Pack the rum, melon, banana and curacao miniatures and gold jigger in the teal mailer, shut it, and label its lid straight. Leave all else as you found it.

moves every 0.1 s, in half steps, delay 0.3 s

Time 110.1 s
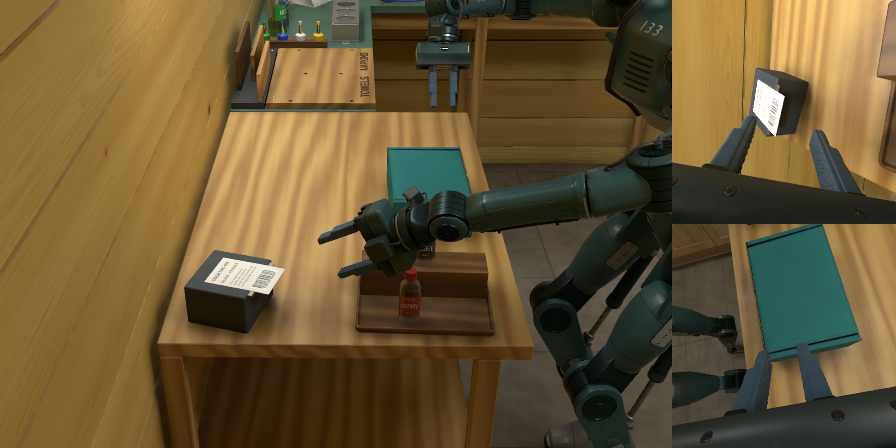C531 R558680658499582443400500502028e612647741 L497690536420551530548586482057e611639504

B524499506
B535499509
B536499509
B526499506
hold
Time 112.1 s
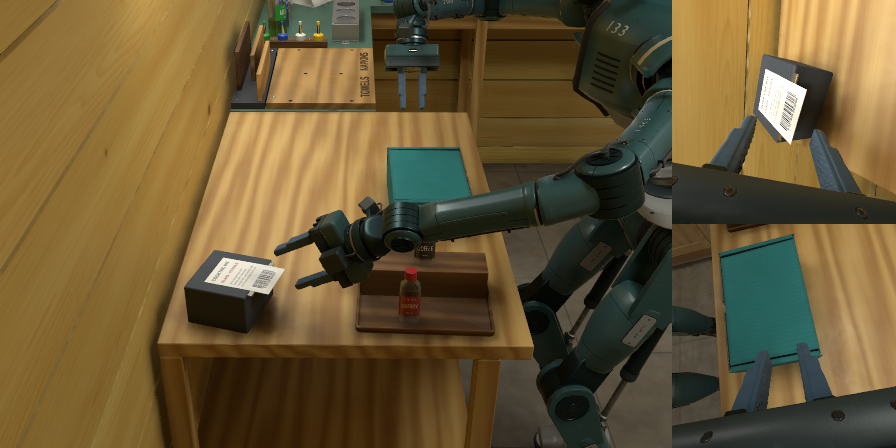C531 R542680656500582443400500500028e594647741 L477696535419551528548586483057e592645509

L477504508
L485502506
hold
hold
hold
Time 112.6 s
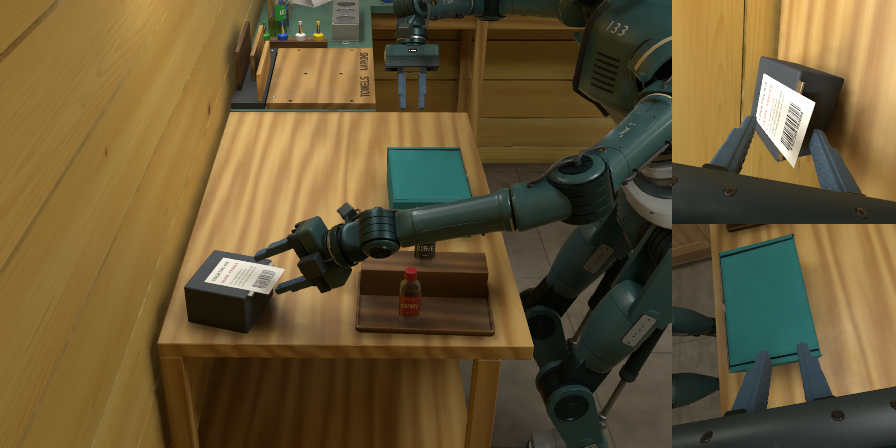C531 R542680656500582443400500500028e594647741 L470699538419551528548586483057e586650516

L500500500500500500460
L500500500500500500460
L500500500500500500460
L500500500500500500460
L498500501500500500462
hold
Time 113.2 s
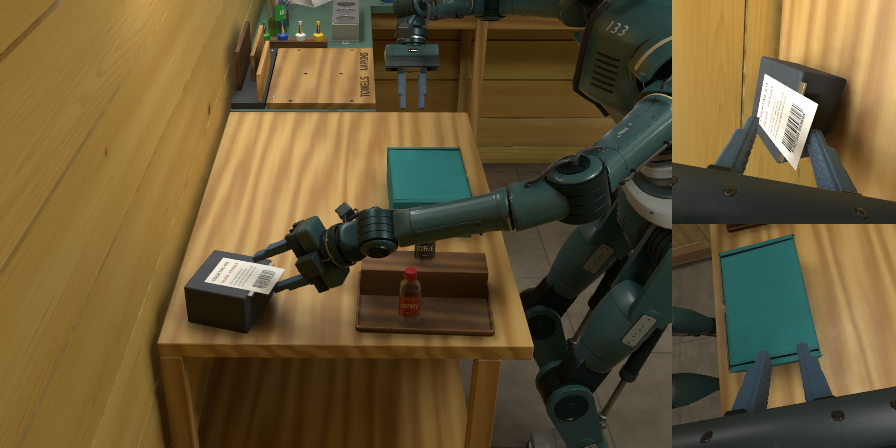C531 R542680656500582443400500500028e594647741 L470699538419551528548586483043e586650516

L500500500
hold
hold
hold
hold
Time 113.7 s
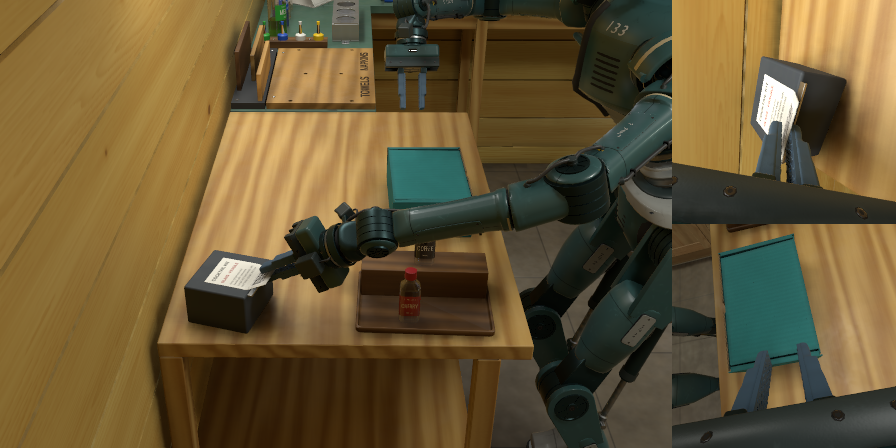C531 R542680656500582443400500500028e594647741 L470699538419552528549586483001e586650516

hold
L500494500
L504484498
L507470496
L511460494
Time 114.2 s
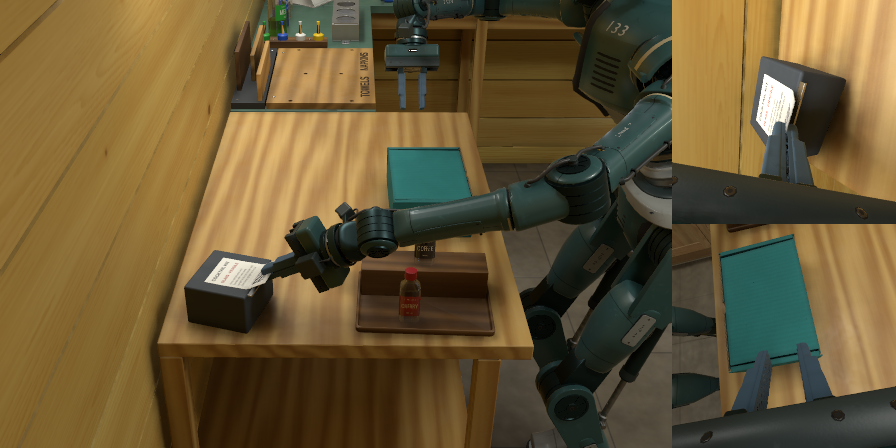C531 R542680656500582443400500500028e594647741 L470698537419551528549586483000e586650516

L512454496
L513454495
L516452496
L521452500
Re500500500 L534462514499498498500e522442477
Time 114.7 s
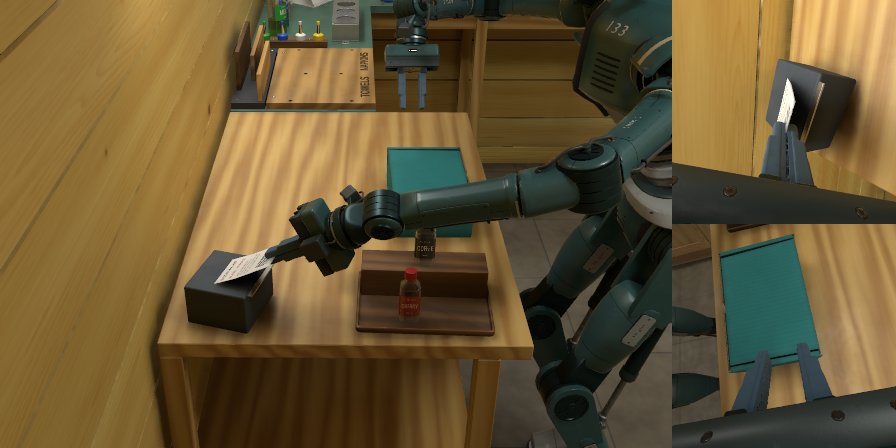C531 R542680656500582443400500500028e594647741 L472688536419551528549586483000e589642511

L551474528500494496500e523432479
L559482535500494496500e530440480
L556492547500494496500e525478482
L549498555500494496500e519512485
L549498562500494496500e516522487
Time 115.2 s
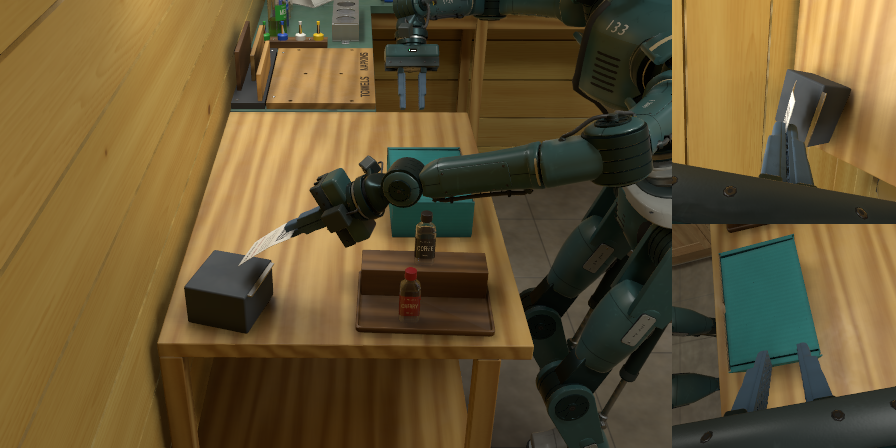C531 R542679656500582443400500500028e594646741 L482679540419553525551585484000e594630506

L554498573500492496500e508518494
L562496583501492497500
L564498588501492497500
L564496588500492496500
L565500590500492496500
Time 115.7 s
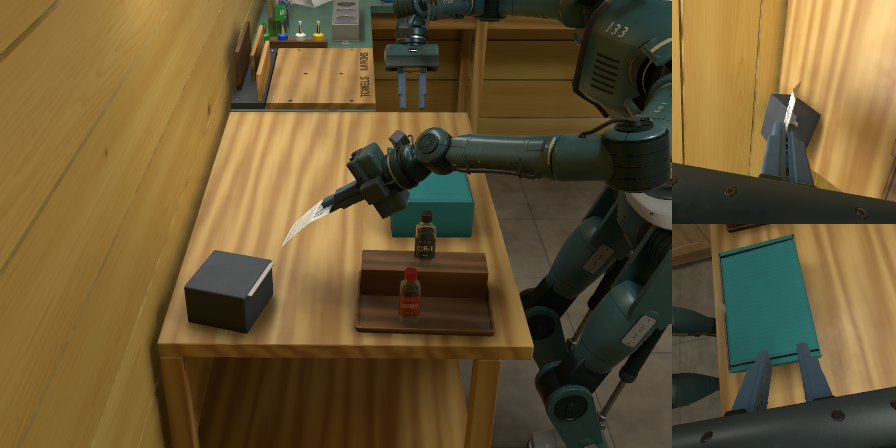C531 R542680656500582443400500500028e594647740 L497678557420556520554583487000e599630503

L563500589500492496500
L563500589498492496500
L563498589499492498500e444492552
L563500589501490497500e438486567
L564500591500490496500e435490577
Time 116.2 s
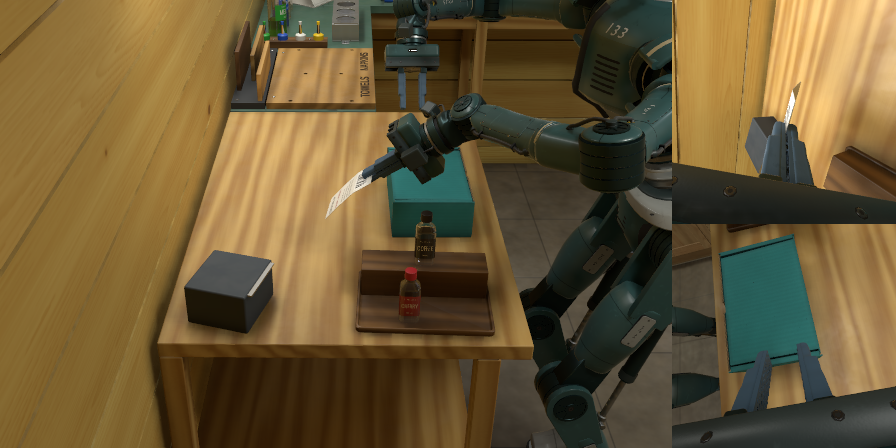C531 R542680656500582443400500500028e594647740 L516677584420559512558581492000e590633510

L565502590498492496500e437500590
L564500588499492498500
L564500588499492498500
Re500502500 L561498585498492496500e456502614
L554500576498492496500e468480612
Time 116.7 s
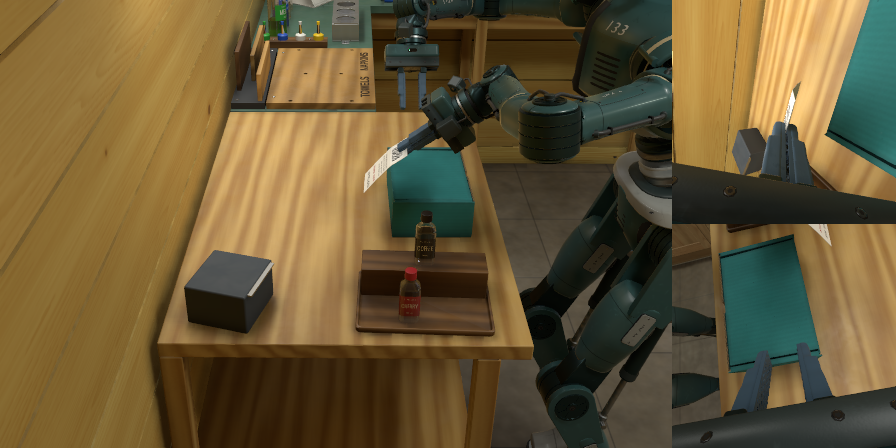C531 R542680656500582443400500500028e594647741 L534677609420560506560580496000e573632532

L541500555499494498500e481466584
L522500529e493474547
Le498492510
hold
hold
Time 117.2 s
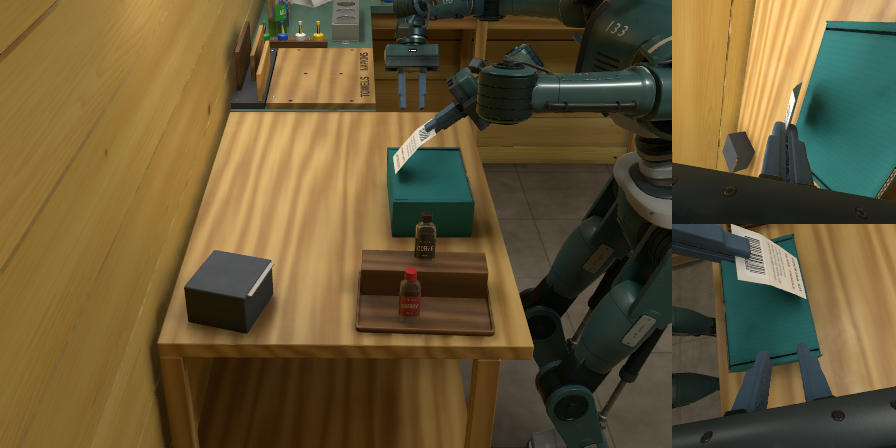C531 R542679656500582443400500500028e594647740 L546677626421561500561579499000e565627557

L503508501e499498503
L505522502e498496510
L512534501e498498513
L518540500501500497500e499504514
L522538500e499498519
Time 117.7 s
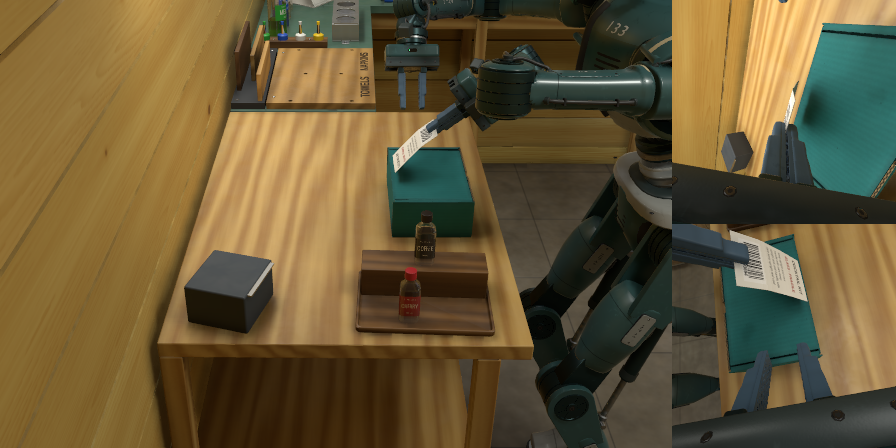C531 R542679656500582443400500500028e594647740 L546679626421562501562579499000e565627558

L524534499500500496500e499492519
L522532500499500494500e499502514
L519532501501500493500e498512510
L513532500501500493500
L509530500501500493500
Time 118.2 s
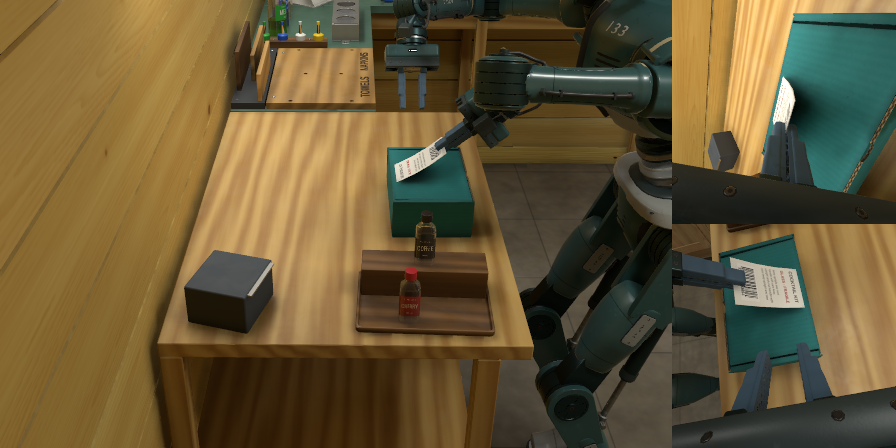C531 R542680656500582443400500500028e594647740 L552689626423564501564577499000e565627562

L507522501499500494500
L504514500
hold
hold
hold
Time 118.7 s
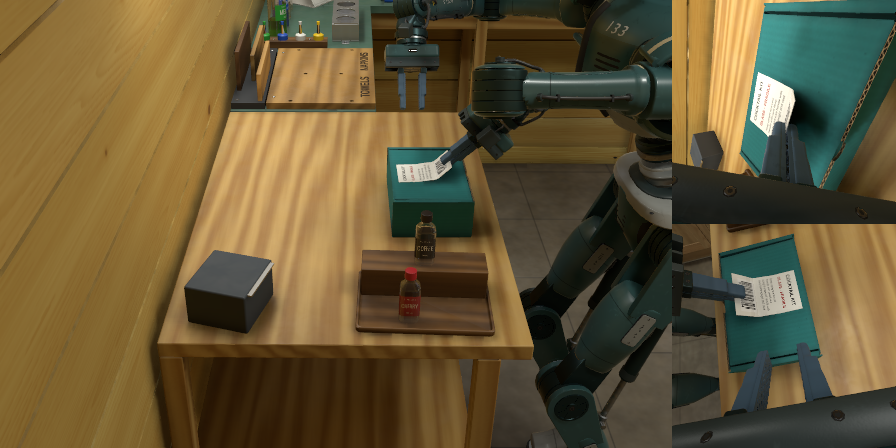C531 R542680656500582443400500500028e594647740 L554696626427568501568573500000e564631563

R500500500500500500484 L502500499500500500512
hold
hold
hold
hold
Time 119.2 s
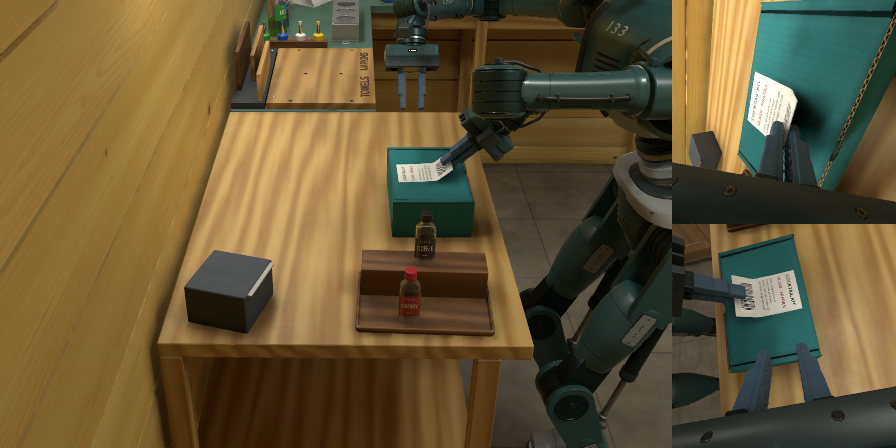C531 R542680656500582443400500500018e594647740 L555696626427568501568573499012e564631563

hold
hold
hold
L500498500
hold
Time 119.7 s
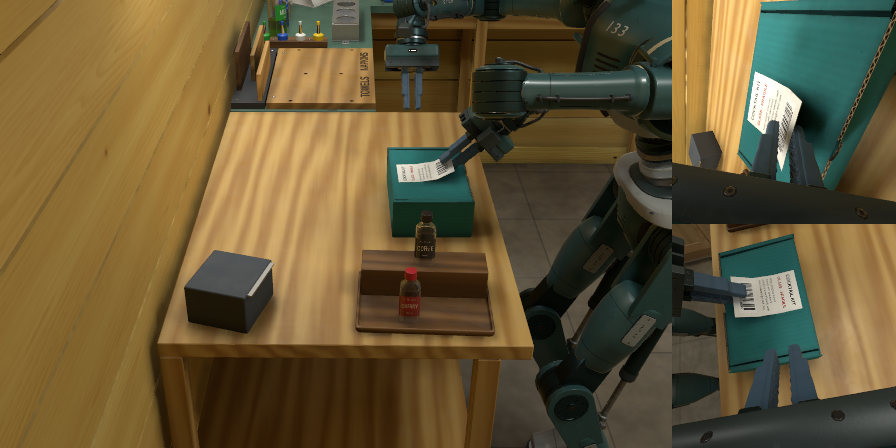C531 R542680656500582443400500500012e594647740 L555696626427568501568573499012e564631563

R499506489 L506492499
R495518469 L516484501
R492528450 L520476492499502498538
R490536438 L517470477500504496500
R490540429 L504468455499510494500
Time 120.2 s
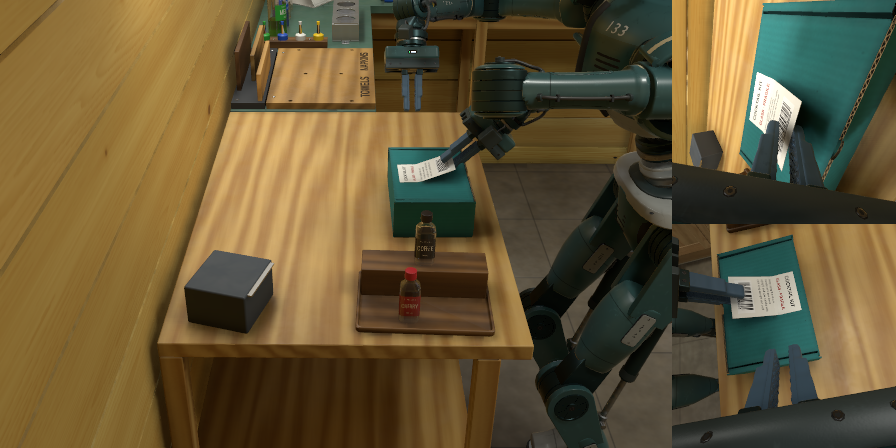C531 R542681654500582443400500500012e593647740 L556695626427568501568573499012e564631563

R489542427 L487470432498516492500
R489542427 L477470417497518490500
R488540430 L474470412498518488500
R490540442 L475470414498520488500e581464358
R492540459 L474468412497520490500e596472368
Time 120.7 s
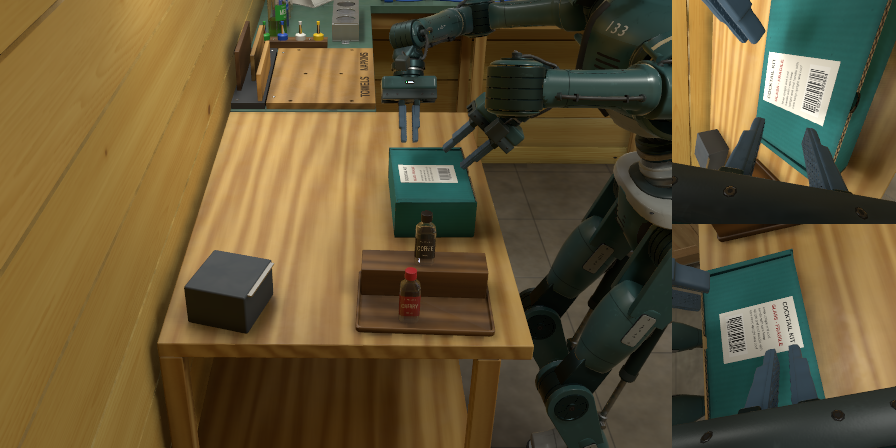C531 R539692634501582443400500500012e583654726 L556686612432573508572569491050e570621541

R498534479 L475468414497518490500e602484385
R501524493 L477472417499518489500
R502510499 L479476430498516492500
R502498499 L483484450498510492500
R518490500 L490492472497506495500
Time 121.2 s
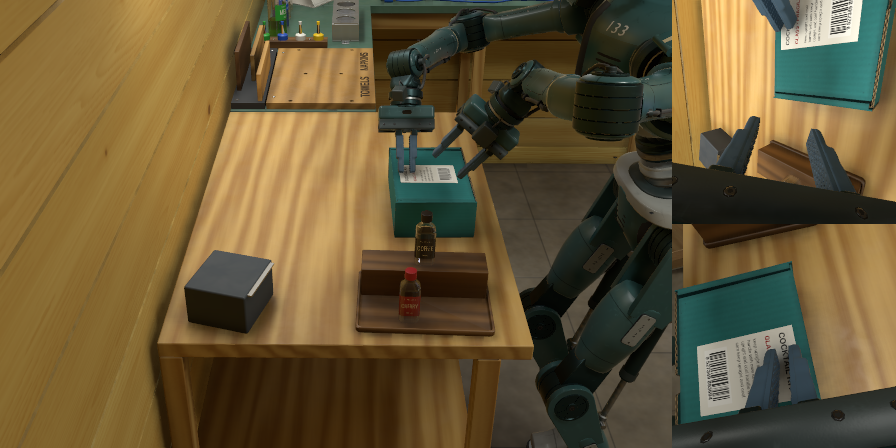C531 R537700625500582442400499500012e579658719 L550677588442580518576560476050e596616507

R545486499
R550496501
R534516500
R516524501
R506520499
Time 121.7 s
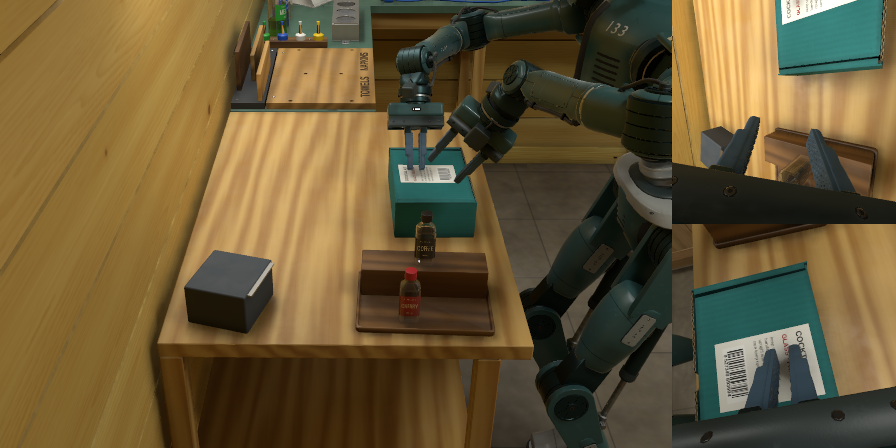C531 R545699624500582443400500500012e581658722 L548675581446582520577557471050e604617501

R507510501
R509494500
R524486499
R546486498 L500498500
R550502501
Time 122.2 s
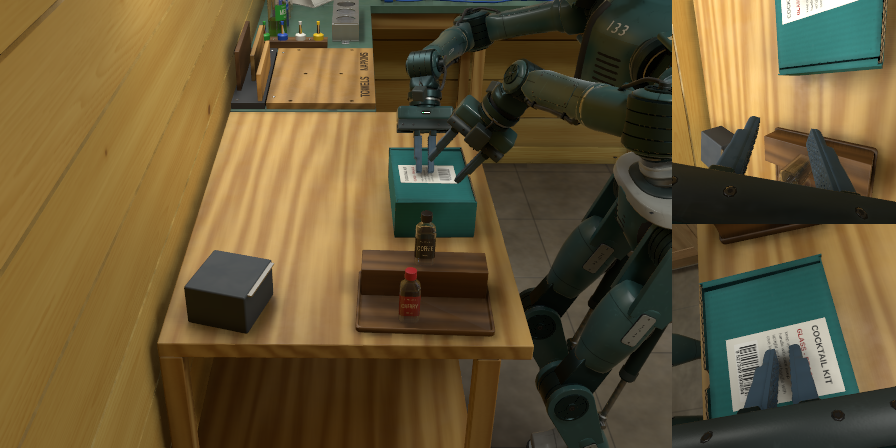C531 R547700624499582442400499500012e582659723 L548675581446582520577557471050e604617502

R531520499e508500511
R512524501e505504504
R503518501
R503508501
R502490504
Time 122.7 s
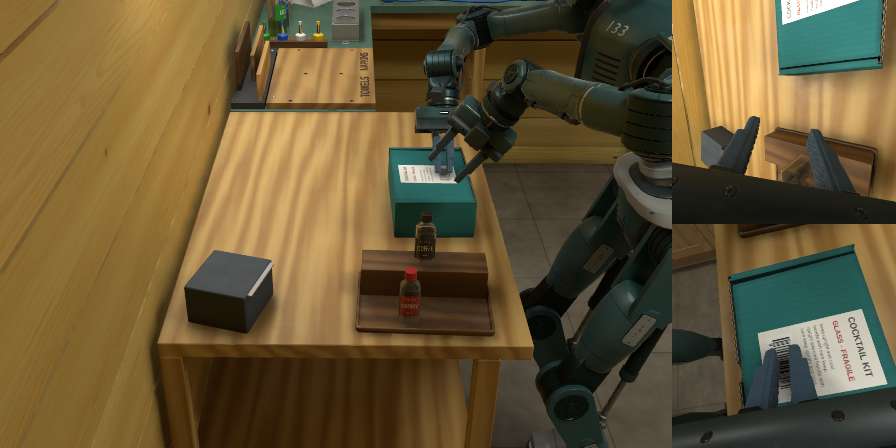C531 R556701624500582442400500500012e584658726 L548675581446582520577557471050e604617502

R501462515502500499537
R499432532
R498426548
R497432563
R494442575
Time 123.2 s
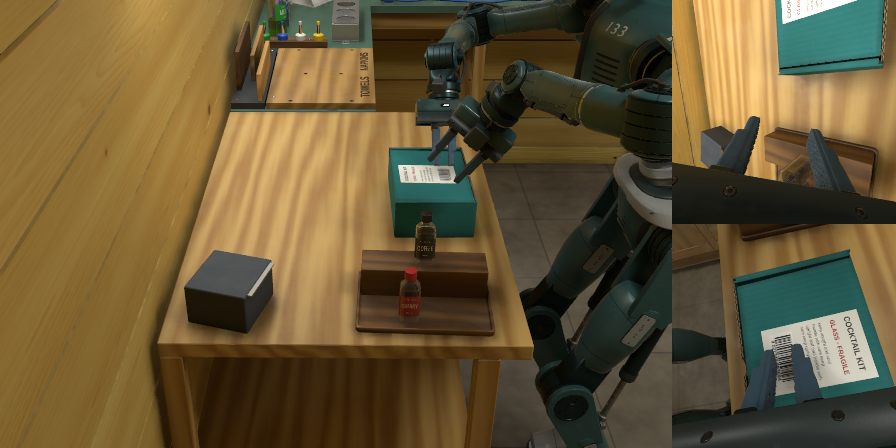C531 R556693628499582443400499500026e585655729 L548675581446582520577557471050e604617502

R495450582
R494456582
R495460580
R494466566499500498500
R496478545
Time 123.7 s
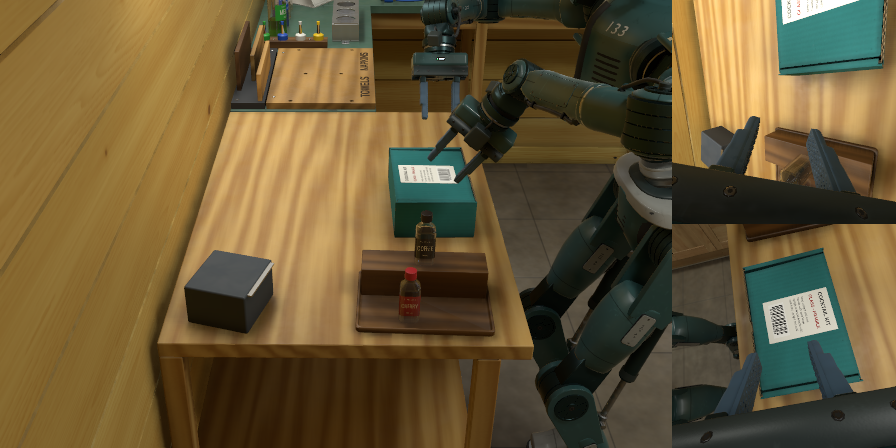C531 R555677648499582443400499500050e595647742 L548675581446582520577557471050e604617502

R498488526
hold
hold
hold
hold
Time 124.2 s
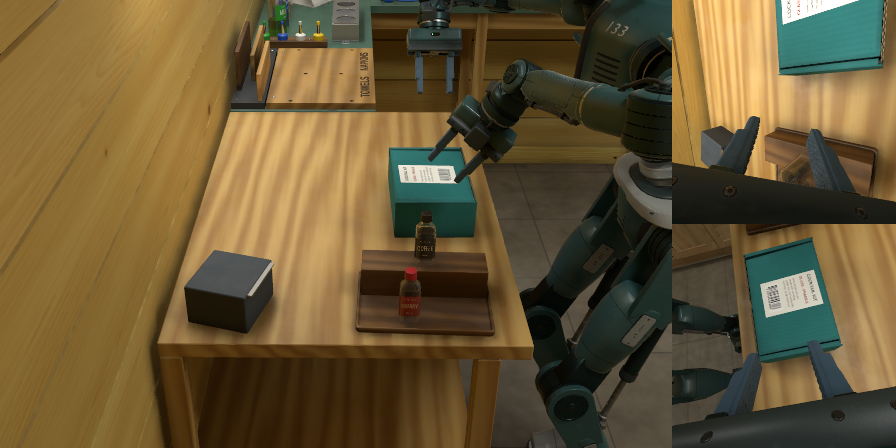C531 R554672659500582442400500500050e602644747 L548675581446582520577557471050e604617502

hold
hold
hold
hold
hold
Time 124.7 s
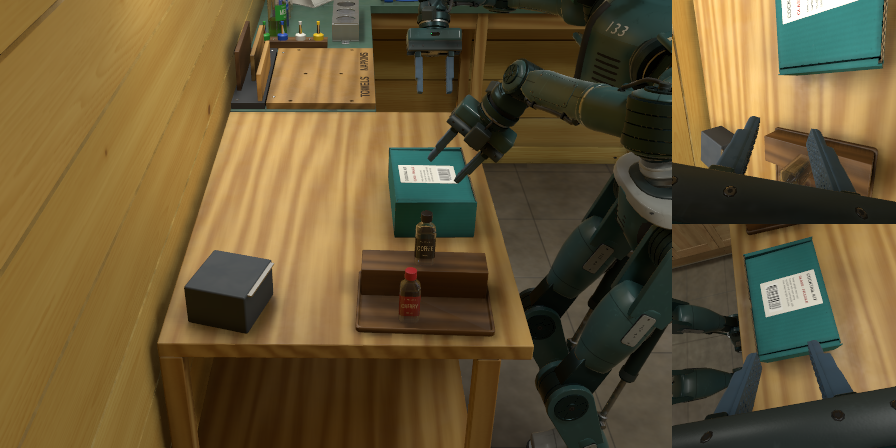C531 R554672659500582443400500500050e601644747 L548675581446582520577557471050e604617502

hold
hold
hold
hold
hold
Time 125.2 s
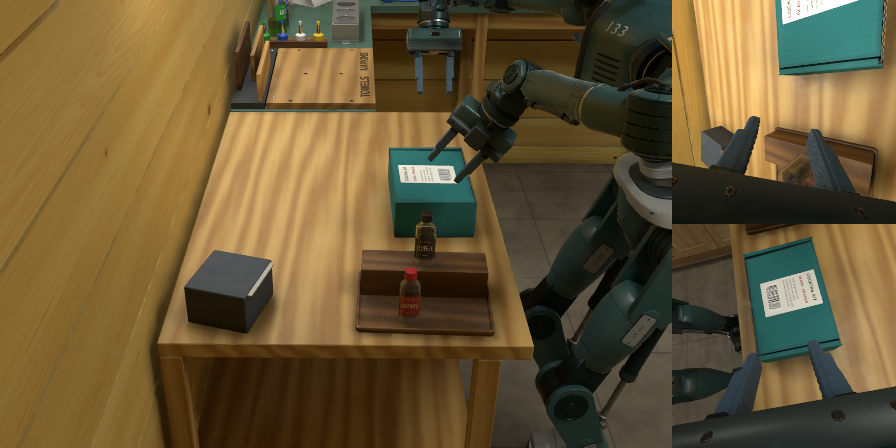C531 R554672659500582443400500500050e601644747 L548675581446582520577557471050e604617502

done
